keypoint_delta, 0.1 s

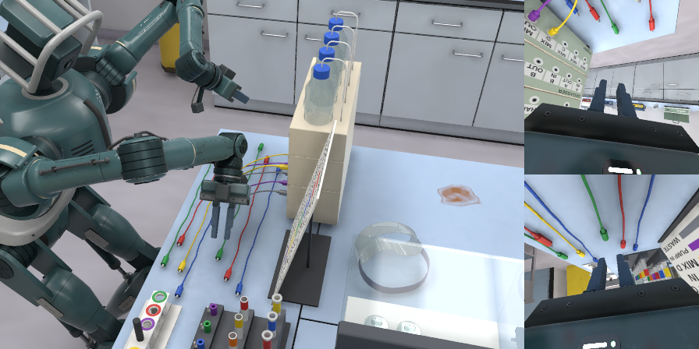R -96 978 972, -11 72 -68, 98 -1 -18, 20. L -57 848 1363, 55 70 45, -62 -1 78, 19. Base. Camera 1048, 0 64 77, 100 0 0

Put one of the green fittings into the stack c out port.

R504522501490496499490497496 L500500500 B500500500
